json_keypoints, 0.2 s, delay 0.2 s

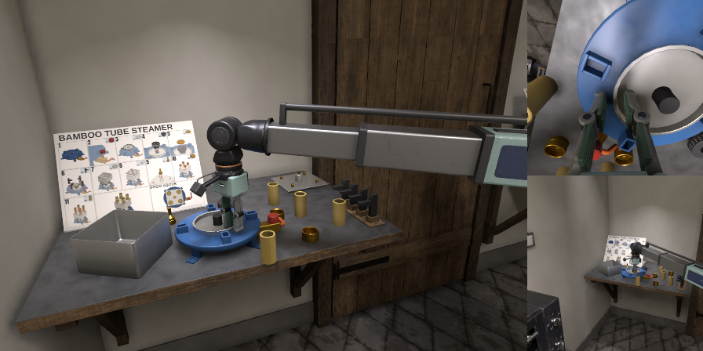R 737 -450 62, 0 -1 -100, 49 -87 1, 22. Base. Camera 891 293 430, -29 -90 -31, -95 32 -5
{"arm": {"points": [736.3, -449.7, 181.5, 726.3, -432.1, 61.4, 746.8, -468.7, 61.6]}, "base": [0.0, 0.0, 0.000]}

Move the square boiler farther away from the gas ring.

{"arm": {"points": [733.0, -411.4, 210.5, 738.9, -403.2, 89.1, 754.3, -441.9, 94.5]}, "base": [-0.1, 0.0, 0.000]}
